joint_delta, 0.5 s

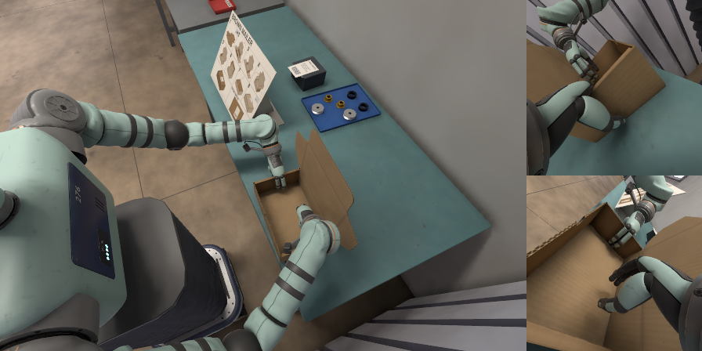R joints 39 18 -25 80 78 -85 -21, 520 -65 837, 9 -2 -100, 26 97 0, 36, tips 13 15 105, 18 64 106, 4 64 106. L joints 40 19 -18 59 104 -92 -53, 514 109 799, 0 -20 -98, 0 98 -20, 9, tips 13 -29 104, 18 -50 105, 3 -51 105. Torso joints 287. Base. Camera 323 -265 1589, 17 47 -87, 92 -39 -3

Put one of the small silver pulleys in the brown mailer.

R484590521703605367671503t499498500i500501500m500501500 L523527429592427469655526t500513500i500486500m500488500
